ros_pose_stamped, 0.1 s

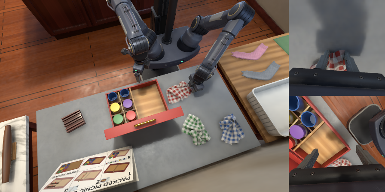R 331 -318 1011, 0 1 -100, -82 57 1, 100. L 443 4 814, -1 0 -100, 100 0 -1, 40. Base. Camera 759 -421 1730, -37 10 -93, 29 96 -2
right_pose: {position: {x: 0.3310, y: -0.3182, z: 1.0111}, orientation: {x: -0.462, y: 0.887, z: 0.005, w: 0.001}}
right_gripper: {position: 0.0995}
left_pose: {position: {x: 0.4432, y: 0.0043, z: 0.8141}, orientation: {x: -0.707, y: -0.707, z: 0.004, w: 0.002}}
left_gripper: {position: 0.0400}
base: {forward: 0.0000, left: 0.0000, turn_left: 0.000}

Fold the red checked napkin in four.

right_pose: {position: {x: 0.3312, y: -0.3184, z: 1.0111}, orientation: {x: -0.462, y: 0.887, z: 0.005, w: 0.001}}
left_pose: {position: {x: 0.4393, y: 0.0045, z: 0.8130}, orientation: {x: -0.704, y: -0.710, z: 0.000, w: 0.001}}
left_gripper: {position: 0.0309}
base: {forward: 0.0000, left: 0.0001, turn_left: 0.000}
